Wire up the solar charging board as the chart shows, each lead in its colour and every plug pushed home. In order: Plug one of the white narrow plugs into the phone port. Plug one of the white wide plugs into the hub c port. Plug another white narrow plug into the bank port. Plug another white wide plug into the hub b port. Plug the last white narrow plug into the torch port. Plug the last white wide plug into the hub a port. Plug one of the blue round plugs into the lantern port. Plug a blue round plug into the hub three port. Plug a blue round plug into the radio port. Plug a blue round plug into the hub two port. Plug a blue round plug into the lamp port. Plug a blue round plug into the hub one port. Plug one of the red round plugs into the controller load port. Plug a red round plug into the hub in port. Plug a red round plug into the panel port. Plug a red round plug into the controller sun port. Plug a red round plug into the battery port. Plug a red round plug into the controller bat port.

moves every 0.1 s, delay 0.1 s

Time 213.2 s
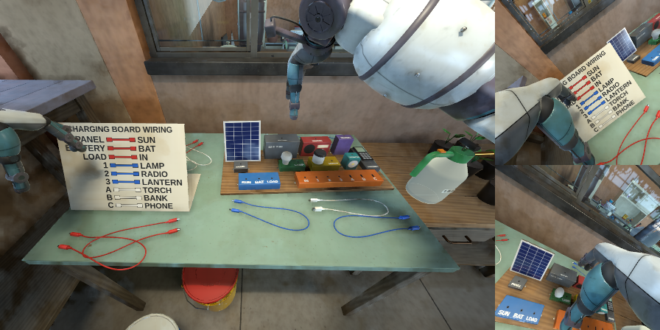C542 R532552377499600500515500599119t521486652i530630654m506630655e620541294 L380571331500600499485499401119t521513652i530370654m506370654e335592232

hold
R500496500e496507502 L500497500
R500488500e489515505 L500489500e499489499
R500479500501500500500e483515506 L500480500e498479498
R500473499e480510506 L500474500501500500500e497472498
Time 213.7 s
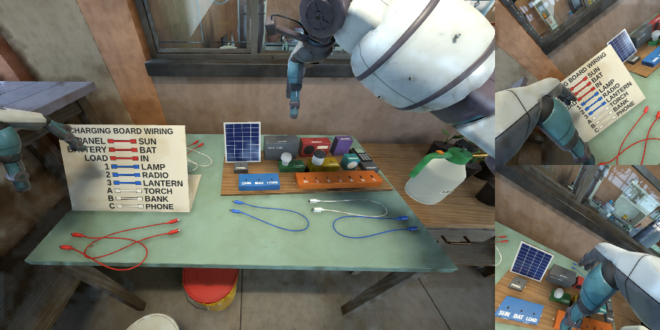C542 R532552378499600500515500599119t521486652i530630654m506630655e617550297 L381570331500600499485499401119t521513652i530370654m506370654e335591233

R500470499e479505506 L500471499e496470499
R499474499e480502506 L500473499e497473500
R501498499501500500500e507491497 L501498500
hold
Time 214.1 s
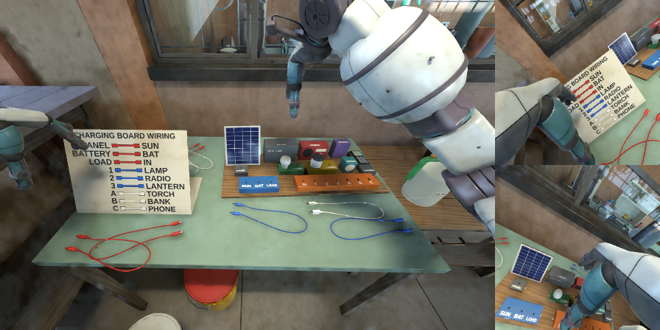C542 R532553379498600499515502599119t521486652i530630654m506630655e611560299 L381571332500600499485500401119t521514652i530370654m506370654e335591233

hold
L500499499500500500500
R500500500
L500499499e502504503
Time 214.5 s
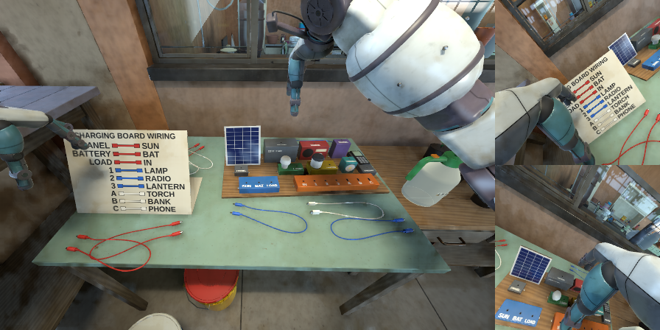C542 R533551379499600501515499599119t521486652i530630654m506630655e614554298 L381570332501600500485500401119t521514652i530370654m506370654e335591233

Le505508506
R500500499 Le507511508
Le506509508
hold
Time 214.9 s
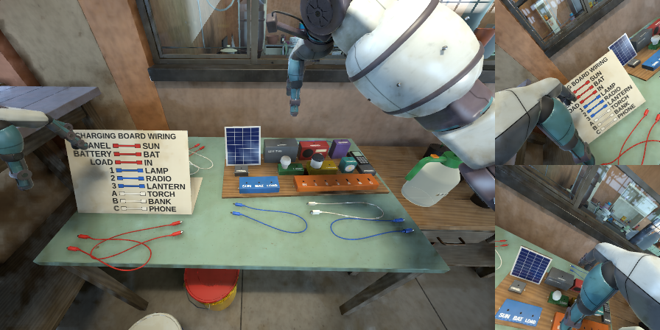C542 R532551379499600501515499599119t521486652i530630654m506630655e614554299 L381570332501600500485500401119t521514652i530370654m506370654e336594235

hold
hold
hold
hold
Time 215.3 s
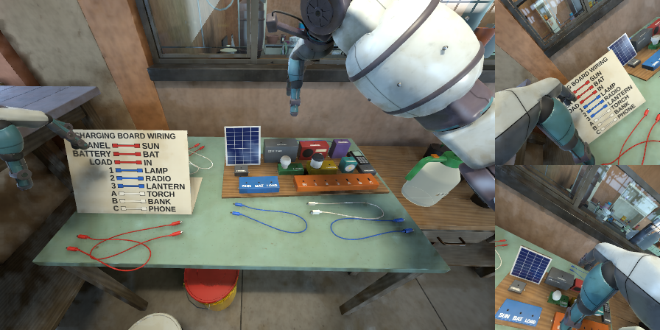C542 R532550379499600501515499599119t521486652i530630654m506630655e614554299 L381570332501600500485500401119t521514652i530370654m506370654e337595236

B500498501
B500494502
B499490502
B498487503
B498484504
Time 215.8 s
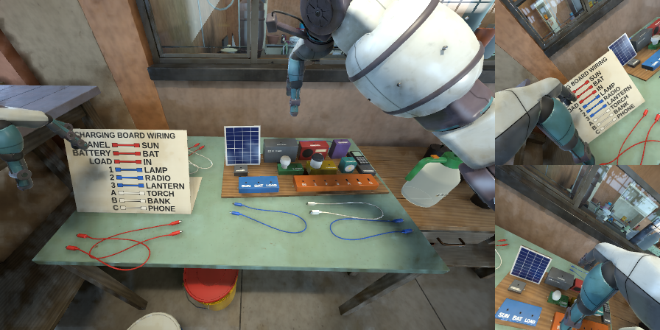C542 R532551378499600501515499599119t521486652i530630654m506630655e615554298 L381571332501600500485500401119t521514652i530370654m506370654e338595236

B498480505
B498477506
B498474506
B498472507
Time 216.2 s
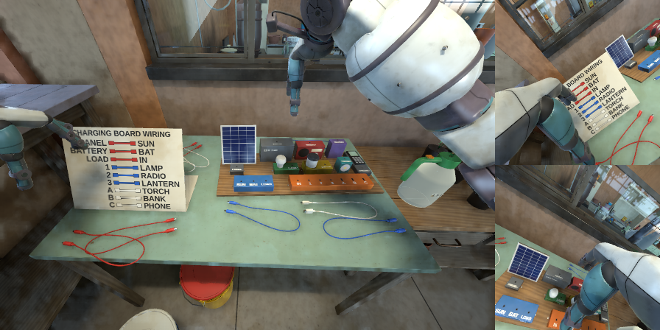C542 R532550379499600501515499599119t521486652i530630654m506630655e615554298 L381571332501600500485500401119t521514652i530370654m506370654e338595236

B497469508
B497467509
B497465509
B497463509
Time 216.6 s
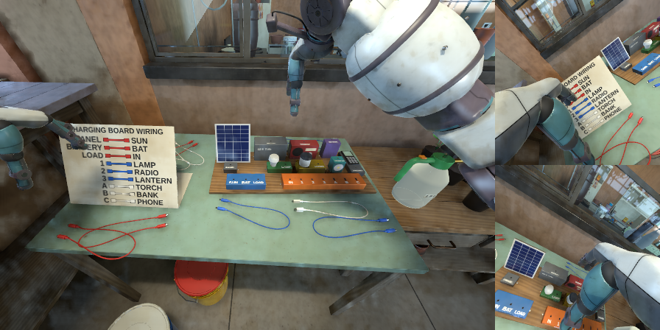C542 R532551379499600501515499599119t521486652i530630654m506630655e614554298 L381570332501600500485500401119t521514652i530370654m506370654e337595236

B497461510
B497460510
B496459510
B496458510
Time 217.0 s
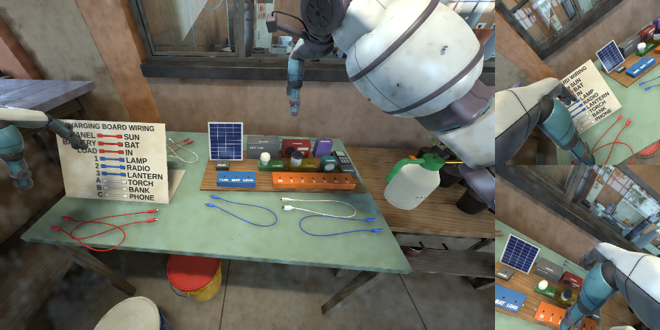C542 R532550379499600501515499599119t521486652i530630654m506630654e614554298 L381570332501600500485500401119t521514652i530370654m506370654e337595236

B496458511
B497458511
B497459511
B497459510
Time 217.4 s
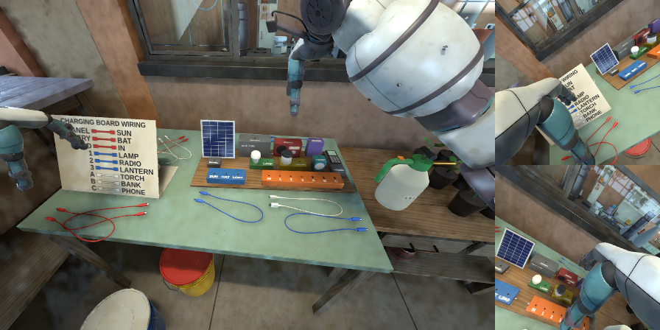C542 R532550379499600501515499599119t521486652i530630654m506630655e614554299 L381570332501600500485500401119t521514652i530370654m506370654e337595236

B496460510
B496461510
B496462510
B497464509
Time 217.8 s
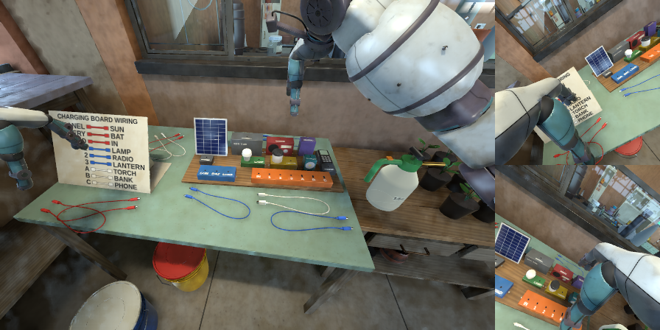C542 R532551379499600501515499599119t521486652i530630654m506630655e614554298 L381570332501600500485500401119t521514652i530370654m506370654e337595236

B497466508
B498469508
B498471508
B498474507
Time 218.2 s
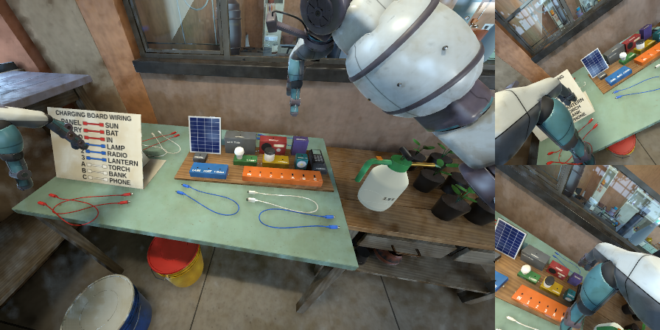C542 R532551379499600501515499599119t521486652i530630654m506630655e614554298 L381570332500600500485500401119t521514652i530370654m506370654e337595236

B497476506
B498480505
B498483504
B499486503
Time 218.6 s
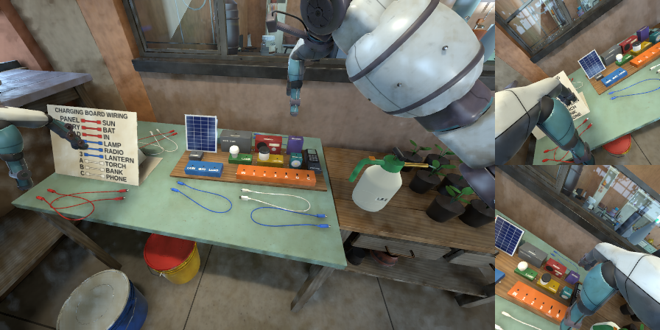C542 R532550379499600501515499599119t521486652i530630654m506630655e615554299 L381570332500600500485500401119t521514652i530370654m506370654e337595236

B499489503
B500493502
hold
hold
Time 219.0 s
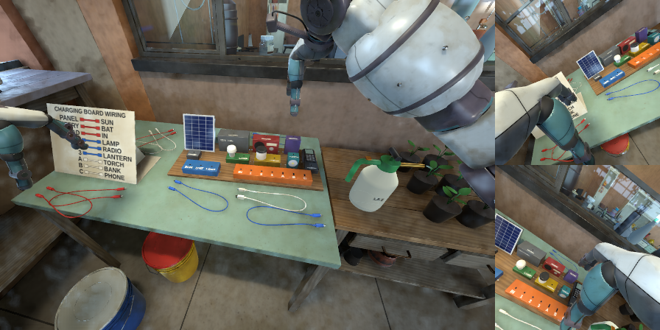C542 R532550379499600501515499599119t521486652i530630654m506630655e614554298 L381570332500600500485500401119t521514652i530370654m506370654e337595236

hold
hold
hold
hold
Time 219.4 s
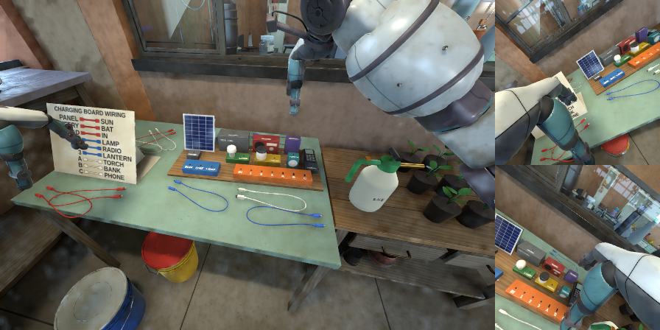C542 R532550379499600501515499599119t521486652i530630654m506630655e615554298 L381570332501600500485500401119t521514652i530370654m506370654e337595236

hold
Ri498500500m500484500
Ri495500500m500453488
Ri493500499m502432461
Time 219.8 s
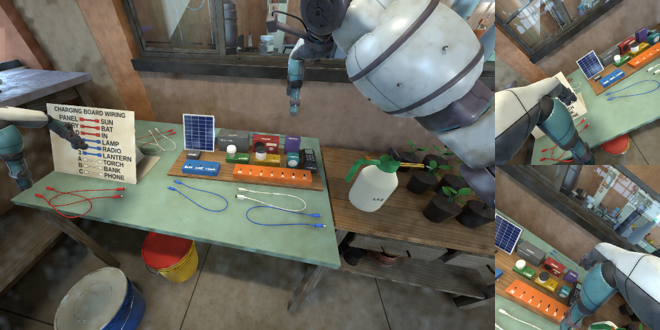C542 R532550379499600501515499599118t521486652i529630654m506621655e614554298 L381570332501600500485500401119t521514652i530370654m506370654e337595236

Ri494500499m503444442
Rm503472453
hold
Rm500499493
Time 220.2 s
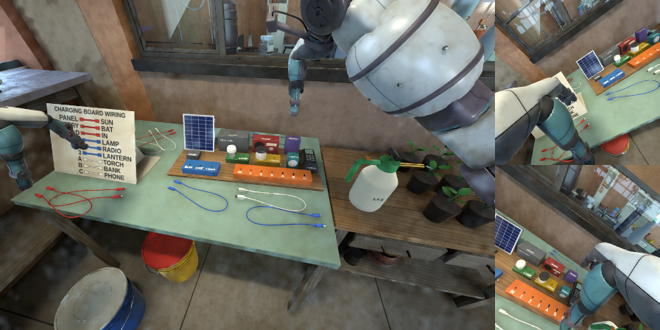C542 R532550379499600501515499599085t521486652i522629653m509555597e614554298 L381570332501600500485500401119t521514652i530370654m506370654e337595236

hold
hold
Lm500501500
Li498500500m500515501
Li495500500m500553484
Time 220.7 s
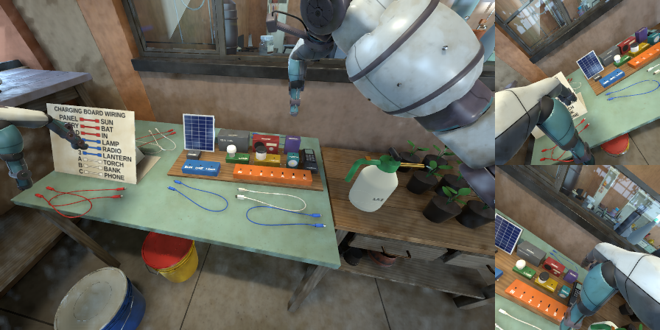C542 R532550379499600501515499599085t521486652i522629653m508554593e614554298 L381570332501600500485500401119t521514652i530370654m506371654e337595236

Li493500499m502570455
Li494500499m503554446
Lm502523460
hold
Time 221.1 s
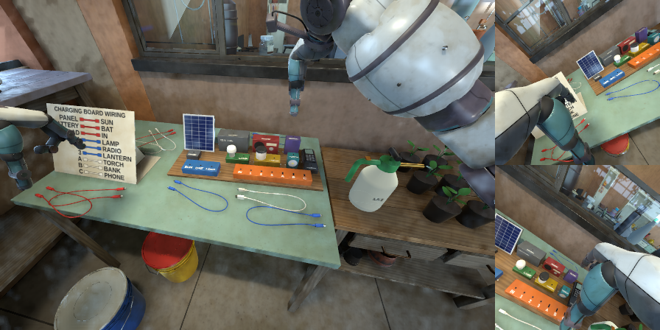C542 R532550379499600501515499599085t521486652i522629653m508554593e614554298 L381570332501600500485500401086t521514652i522371653m508444602e337595236

Lm500502492
Lm500500494
hold
hold
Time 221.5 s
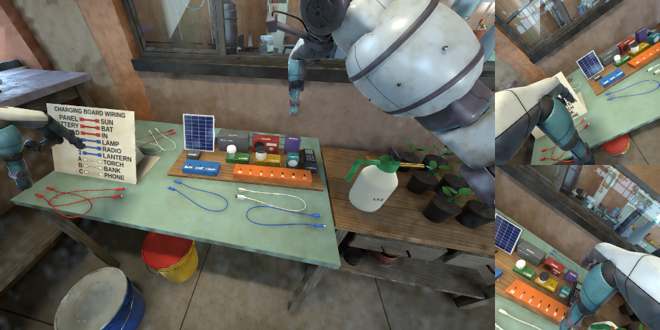C542 R532550379499600501515499599085t521486652i522629653m508554593e614554298 L381570332501600500485500401085t521514652i522371653m508446594e337595236

L501500501
L502500502
L503499503501501500500
L505499505501502500500e501500505
L508499507501503501500e501500507
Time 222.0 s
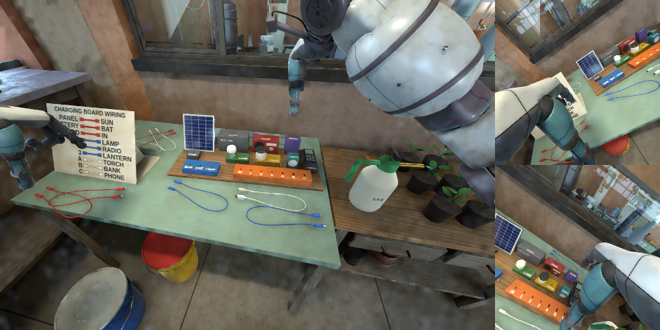C542 R532550379499600501515499599085t521486652i522629653m508554593e614554298 L382570333501600500485500401085t521514652i522371653m508445593e337594236

L509499509502503501500e501498508
L511498510502503501500e500498508
L512498510503504501500e501498510
L514497512503505501500e501497511
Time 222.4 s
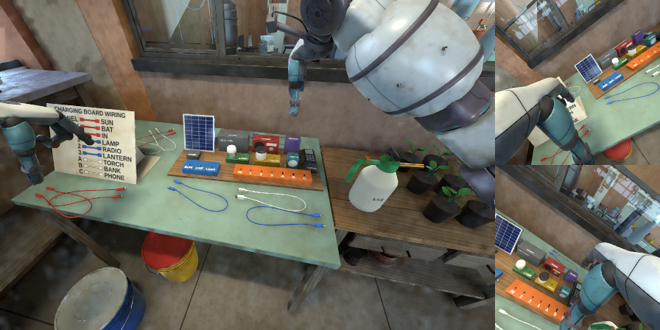C542 R532551379499600501515499599085t521486652i522629653m508554593e614554298 L385570336499600502481502402085t521514652i522371653m508445593e337593240

L516497513503505501500e501497512
L517496514503505501500e501496514
L519497515504506501500e502497514
L520496516505506502500e502495515
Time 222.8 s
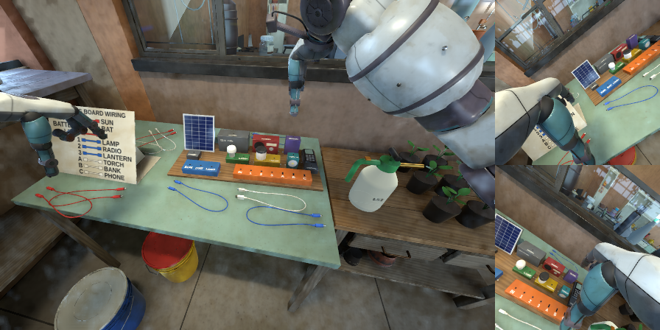C542 R532551379499600501515499599085t521486652i522629653m508554593e614554299 L392568342498600506474505404085t521514652i522371653m508445593e337591245

L521495516505506502500e502494516
L522495516505507502500e502493516
L523495516505507502500e502493516
L524495516505507502500e502492516
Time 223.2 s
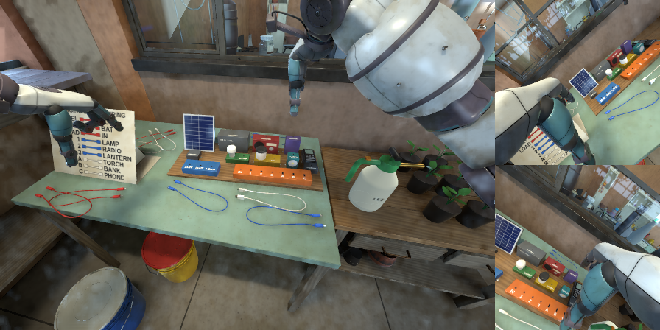C542 R532551379499600501515499599085t521486652i522629653m508554593e614554298 L400567349495599512465510407085t521514652i522371653m508445593e338588251

L525495516505508502500e502491517
L525494516505508503500
L525495515506508503500
L525494515506508503500e501489515
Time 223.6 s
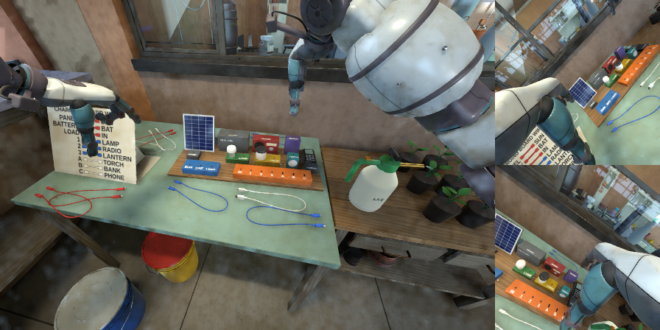C542 R532551379499600501515499599085t521486652i522629653m508554593e614554298 L411564356492598520454514413085t521514652i522371653m508445593e339582260

L525495514506508503500e500486513
L524495514506508504500e499485512
L524496513506508504500e500485512
L523496512506508504500e499484511
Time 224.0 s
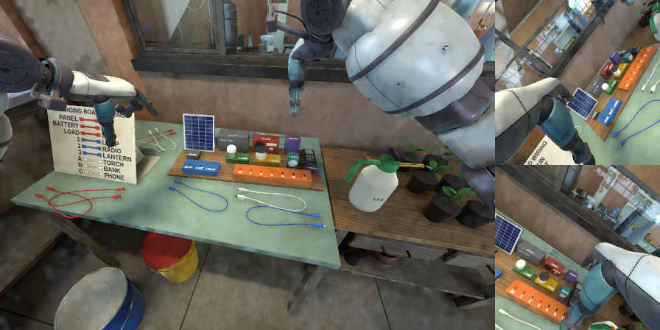C542 R532550379499600501515499599085t521486652i522629653m508554593e614554298 L420562362490595528445518419085t521514652i522371653m508445593e339577265

L522496512506508504500e499482510
L521497511506508504500e499482509
L519498511506507504500e498481507
L518499510506507504500e498481506
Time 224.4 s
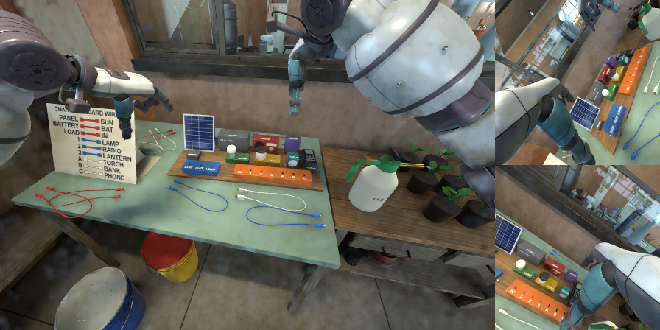C542 R532550379499600501515499599085t521486652i522629653m508554593e614554298 L429560367487592537435520427085t521514652i522371653m508445593e339570270

L516499509506507504500e497480504
L515500509506507504500e498480504
L513500508505506505500e496480503
L511500508505506505500e496480502
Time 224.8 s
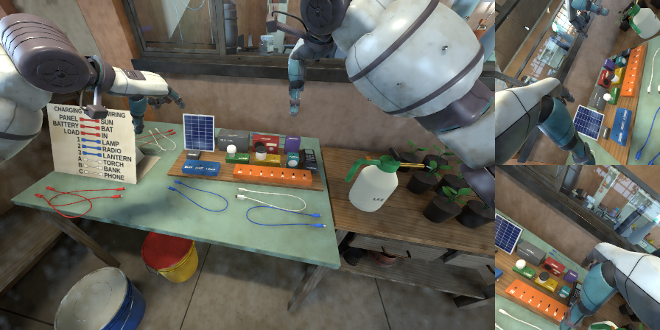C542 R532551379499600501515499599085t521486652i522629653m508554593e614554298 L436560371484588545427520435085t521514652i522371653m508445593e338563273

L509502507505506504500e497482500
L507502507505506504500e496483498
L505502507505505504500e496481498
L504503506504505504500e498483499
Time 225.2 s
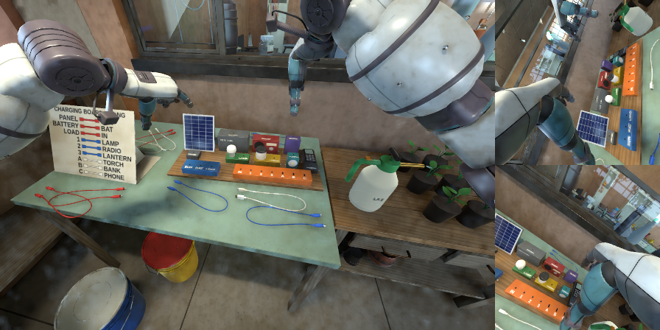C542 R532550379499600501515499599085t521486652i522629653m508554593e614554298 L440560375482583552421519442085t521514652i522371653m508445593e337555274

L503504505504505504500e497485497
L502503505504504503500e498485497
L500504505504504503500e496486495
L499503505503504503500e497487496
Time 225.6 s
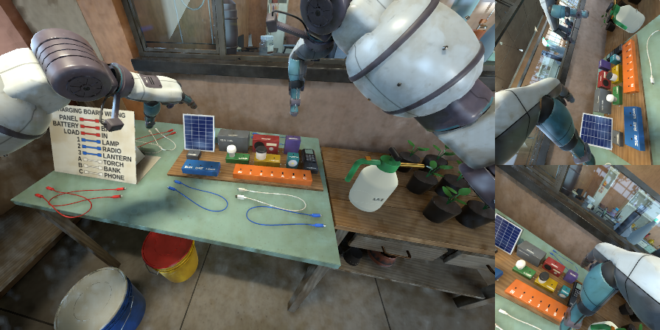C542 R532551379499600501515499599085t521486652i522629653m508554593e614554298 L441562377481579558416517448085t521514652i522371653m508445593e336549273

L498505504503504503500e497489495
L498504503503503503500e497488495
L497505503503503503500e496490494
L497504503503503503500e496491494
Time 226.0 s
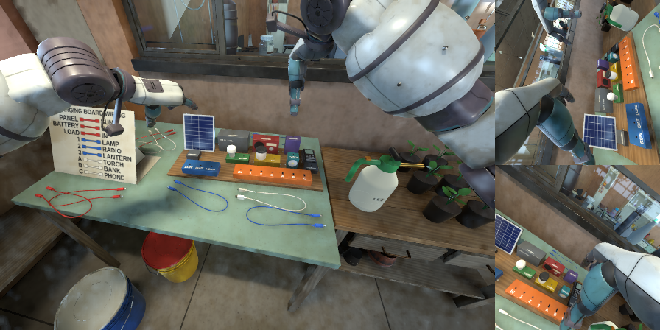C542 R532550379499600501515499599085t521486652i522629653m508554593e614554298 L441563379480575563413516453085t521514652i522371653m508445593e335544272

L497504503502503502500e497493495
L497503502502502502500e497493495
L496505501502502502500
L497503502e497493495
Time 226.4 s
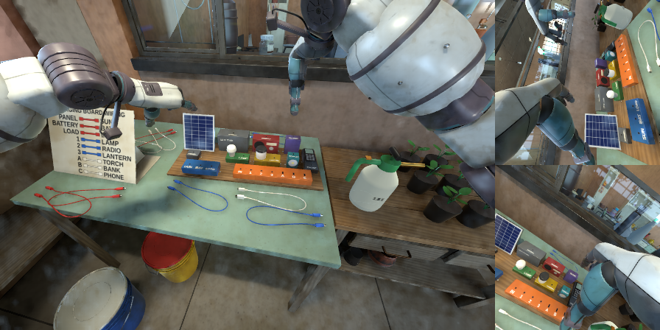C542 R532550378499600501515499599085t521486652i522629653m508554593e614553298 L439564381480572567411514458085t521514652i522371653m508445593e334540269

L496504502501502501500e498493495
L497502502501502501500e498494496
L497504500501501502500e500496498
L497503501e499497498
